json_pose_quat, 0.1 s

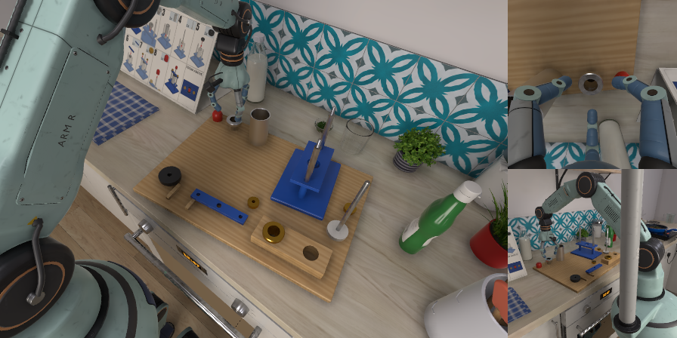R 567 123 94, -1 -1 -100, 49 87 -1, 68, tips 0 -43 147, 36 21 146, -36 21 146. Base. Camera 72 -300 590, 54 36 -77, 60 -80 5
{"arm": {"position": [0.567, 0.123, 0.094], "rotation": [0.003, -0.255, -0.967, 0.004], "gripper": 0.068, "thumb": [0.000, -0.043, 0.147], "index": [0.036, 0.021, 0.146], "middle": [-0.036, 0.021, 0.146]}, "base": [0.000, 0.000, 0.000]}

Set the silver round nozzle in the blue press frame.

{"arm": {"position": [0.568, 0.124, 0.082], "rotation": [0.000, -0.255, -0.967, 0.001], "gripper": 0.073, "thumb": [0.000, -0.044, 0.147], "index": [0.039, 0.022, 0.147], "middle": [-0.039, 0.022, 0.147]}}
